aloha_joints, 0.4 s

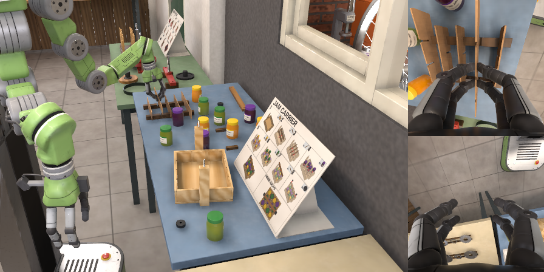R joints 60 -12 85 41 118 151 -32, 296 -568 241, 0 0 -100, 0 100 0, 66, tips 18 -41 147, 18 41 147, -18 41 147, -18 -41 147. L joints 49 16 -4 98 141 127 100, 396 520 85, 17 4 -98, -96 -21 -18, 0, tips 18 6 145, 18 -6 145, -18 -6 146, -18 7 145. Torso joints 797. Base. Camera 571 -1249 841, 2 88 -48, 100 -3 -1
[0.858, 0.274, -0.067, 1.708, 2.466, 2.215, 1.738, 0.00, 0.018, 0.006, 0.145, 0.018, -0.006, 0.145, -0.018, -0.006, 0.146, -0.018, 0.007, 0.145, 1.048, -0.218, 1.481, 0.724, 2.058, 2.628, -0.563, 0.52, 0.018, -0.041, 0.147, 0.018, 0.041, 0.147, -0.018, 0.041, 0.147, -0.018, -0.041, 0.147, 0.797, 0.000, 0.000, 0.000]

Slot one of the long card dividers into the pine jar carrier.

[0.806, 0.222, -0.006, 1.805, 2.348, 2.372, 1.608, 0.00, 0.018, -0.019, 0.130, 0.018, 0.028, 0.122, -0.018, 0.031, 0.120, -0.018, -0.028, 0.121, 1.048, -0.218, 1.481, 0.724, 2.058, 2.628, -0.563, 0.52, 0.018, -0.041, 0.147, 0.018, 0.041, 0.147, -0.018, 0.041, 0.147, -0.018, -0.041, 0.147, 0.797, 0.000, 0.000, 0.000]
